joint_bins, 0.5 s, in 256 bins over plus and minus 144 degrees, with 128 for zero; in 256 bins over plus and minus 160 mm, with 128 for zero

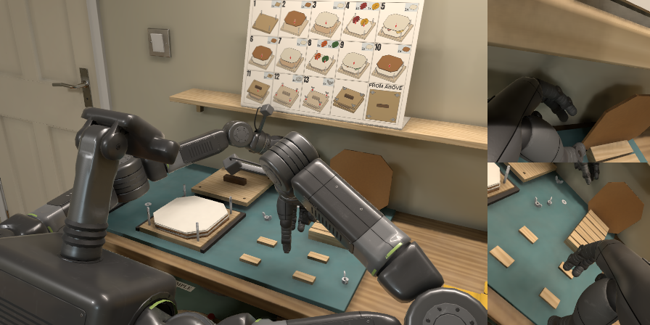R joints 150 68 -78 129 100 -94 54, 433 -235 126, 0 0 -100, 99 17 0, 62, tips 15 8 125, 24 86 126, 6 86 126, -10 40 66, -21 39 59. L joints 121 1 -79 38 100 -39 53, 798 -134 112, -1 -84 -54, -100 1 0, 36, tips 15 -21 124, 24 -72 125, 7 -72 125, -10 -40 66, -21 -39 59. Torso joints 56. Base. Camera -238 -512 578, 80 46 -39, 49 -87 -1

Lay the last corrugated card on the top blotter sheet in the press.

128 128 128 128 128 128 128 166 128 128 128 128 128 128 128 128 128 128 128 128 128 128 128 128 124 129 123 128 128 126 45 128 121 128 128 136 128 128 135 128 128 128 128 128 128 128 128 128 128 128
